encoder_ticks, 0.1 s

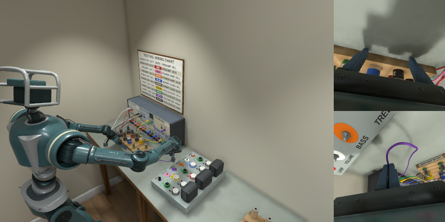R joints 63 47 -68 51 102 -59 -56, 623 -370 896, 36 40 -84, -75 67 0, 3. L joints 52 24 -75 81 35 -61 48, 569 81 820, 48 -12 -87, 24 97 -1, 95. Torso joints 447. Base. Camera -278 -1027 1779, 71 54 -44, 60 -80 -2
2766,2586,1275,2632,3206,1373,1411,3,2639,2322,1199,2973,2443,1352,2589,95,447,0,0,2048

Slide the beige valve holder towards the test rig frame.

2766,2586,1275,2632,3206,1373,1411,0,2643,2306,1200,2938,2448,1367,2576,95,447,0,0,2048
